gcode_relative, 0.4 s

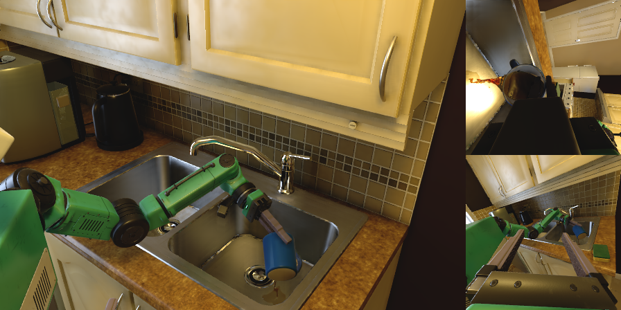R 321 -120 468, 12 99 -7, 92 -14 -38, 80. L 608 271 226, 50 -78 -37, 14 -35 92, 10. Camera 385 -468 886, 11 87 -48, 99 -13 0

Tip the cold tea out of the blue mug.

T2 G91 G1 X-5.0 Y1.1 Z7.3 A-13.1 B3.5 C2.2 S0.0
